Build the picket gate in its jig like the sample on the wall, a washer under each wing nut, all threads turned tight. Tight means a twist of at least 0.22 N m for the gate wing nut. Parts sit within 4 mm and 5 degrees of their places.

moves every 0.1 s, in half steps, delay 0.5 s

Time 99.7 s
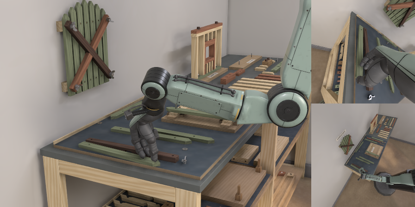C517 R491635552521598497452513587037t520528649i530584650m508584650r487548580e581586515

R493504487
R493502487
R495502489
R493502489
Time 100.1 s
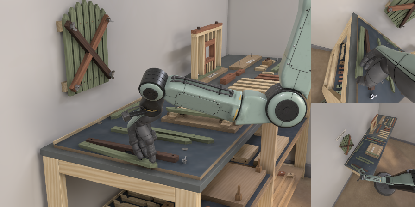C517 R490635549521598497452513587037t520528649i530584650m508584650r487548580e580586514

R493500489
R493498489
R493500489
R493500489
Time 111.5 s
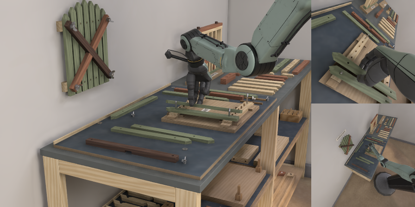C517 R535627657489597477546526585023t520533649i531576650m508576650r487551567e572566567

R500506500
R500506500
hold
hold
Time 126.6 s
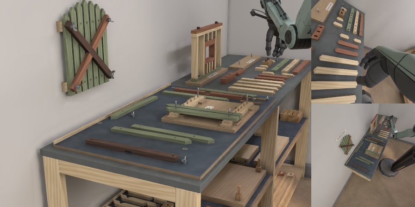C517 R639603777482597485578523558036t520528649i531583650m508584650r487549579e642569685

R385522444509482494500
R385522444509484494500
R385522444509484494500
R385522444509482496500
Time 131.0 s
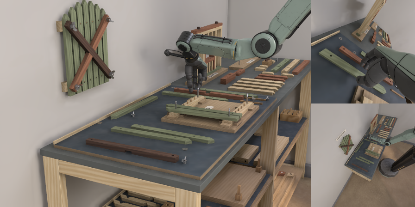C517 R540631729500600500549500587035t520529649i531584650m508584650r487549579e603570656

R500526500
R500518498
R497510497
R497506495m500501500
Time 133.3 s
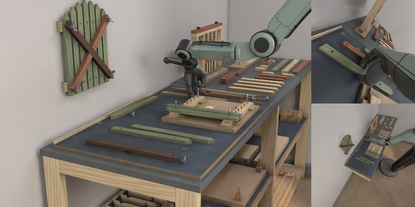C517 R539639728500600500549500587025t520533649i531578650m508578650r487549579e602570657

Rr500500497
Rr500500497
Rr500501497
hold
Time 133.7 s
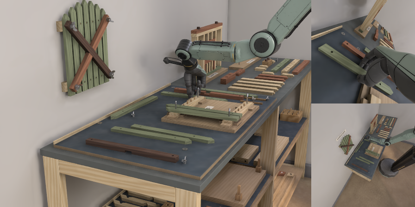C517 R539639728500600500549500587024t520534648i531577650m509577649r487549577e601570657

R500498502r500501497
R500482502
R500462500r500501497
R500442498502492500500
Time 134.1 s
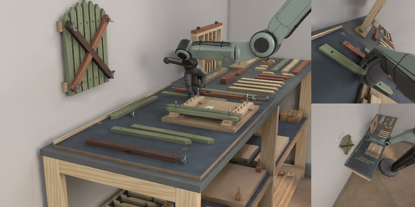C517 R539639728500600500549500587024t520534648i531577650m508577649r487549573e602570657

R500432498502482500500
R498438492502466500500
R496452484504452499500
R493466473504446499500
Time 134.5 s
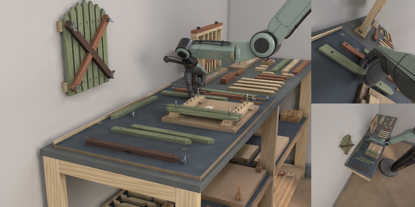C517 R539637729500600500549500587024t520535648i531577650m508577649r487550570e602570656

R491476463504444499500
R489486457504444499500
R489492457504444501500
R490496459505444503500
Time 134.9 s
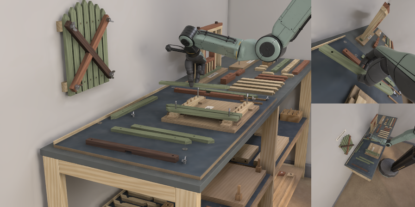C517 R539623727500600502531499595024t520535648i531577650m508577649r487551568e606573654

R492498461505444503500
R492498461505444503500
R493500463503444503500
R493502463503444503500
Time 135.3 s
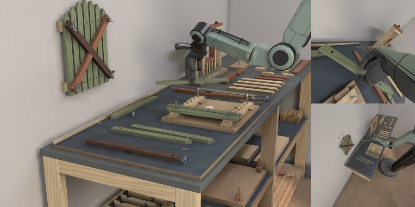C517 R537618719500600505489495599024t520535648i531577650m508577649r487551568e617580647

R495502462503444503500
R497502462501444504500
R499502463501444504500
R501504465501444504500
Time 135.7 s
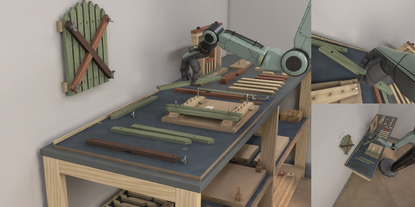C517 R535618712496600508453491588024t520535648i531577650m508577649r487551568e628584641

R501502465500444506500
R503504462497444505500
R505506464499444504500
R508504465499444504500
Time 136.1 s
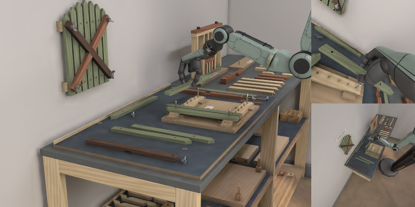C517 R533618702490599508418488556024t520535648i531577650m508577649r487551568e635586639

R510506465497444505500
R510506465497444505500
R512506464497444503500
R514506464494442501500
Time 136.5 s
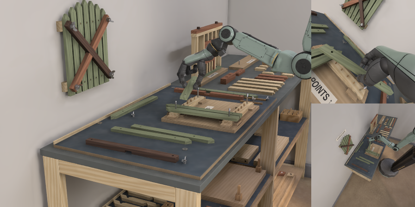C517 R533618694484599503403484516024t520535648i531577650m508577649r487551568e638587639

R516506463495442503500
R517506463495444503500
R519508462494444501500
R521508460496442501500
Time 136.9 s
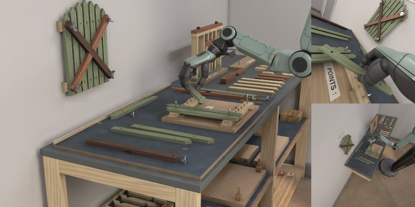C517 R535619686480598496405480475024t520535648i531577650m508577649r487551568e636586642

R520510456496444501500
R523512451496458499500
R524514449495474497500
R522518457498488499500
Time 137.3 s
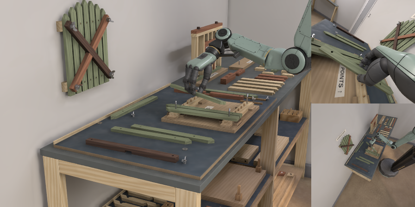C517 R539621677481597486425477438024t520535648i531577650m508577649r487551568e631584648

R516518471498496499500
R509512485
R501504498
hold
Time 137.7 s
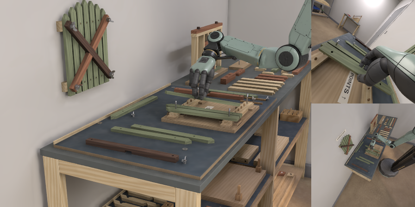C517 R544623666486597478452474416024t520535648i531577650m508577649r487551568e626582651

hold
R500502500
R500506500t501518495r500501499
R499508502500498498500
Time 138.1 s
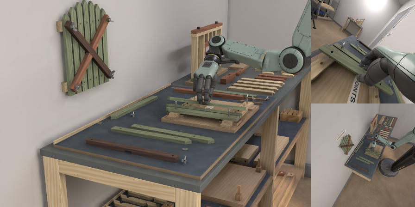C517 R546626661488596477454474415024t520535648i531577650m508577649r487551568e628583647

R499508502
R500506500500500500500
R502506500
R500504500
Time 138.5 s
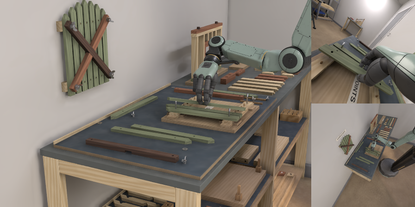C517 R546627661488596477454474415024t520535648i531577650m508577649r487551568e628583648

R500504500
hold
R500502500
hold
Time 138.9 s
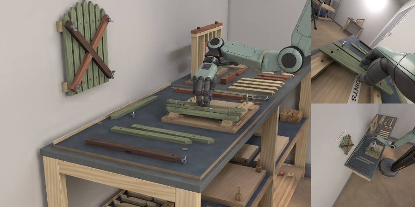C517 R546629661489596476455474415024t520535648i531577650m508577649r486552567e627583648

hold
Rt501513497i499493498m500494498
Rt500505499i500498499m500498499
Rt500499500i500501500m500501500
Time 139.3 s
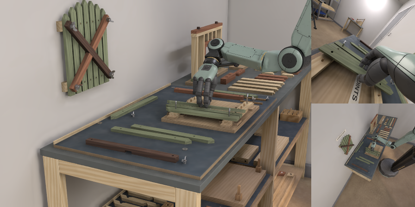C517 R546629661488596476455474415024t520535648i531577650m508577649r486552567e628583648

hold
Rt500499500i500501500m500501500
Ri500501500m500501500
Rt500498500i500503500m500503500
Rt500496500i500505500m500504500r500498503
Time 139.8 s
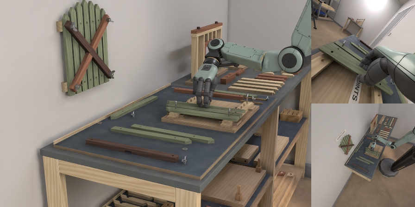C517 R546630661488596476455474415025t520534649i531578650m508578649r486552567e628583648

Rr500497507
Rm500502500r500497508
Rm500501500r500498508
Rr500500506
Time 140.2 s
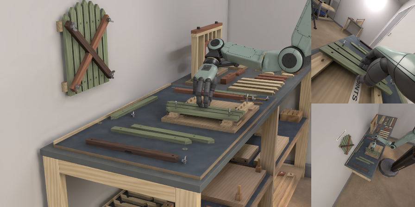C517 R546629661488596476455474415028t520532649i531579650m508579650r486552567e628583648

Rr500500504
hold
hold
R496482501
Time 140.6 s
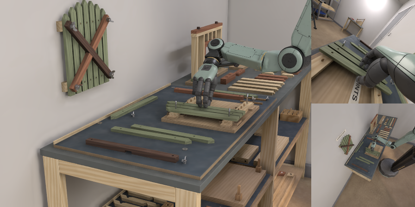C517 R546629661488596476455474415036t519529649i531584650m508583650r487549574e628583648

R487466505500502500500
R463468517502508500500
R441480527502516500500
R427490531503532497500
R423496532505548497500
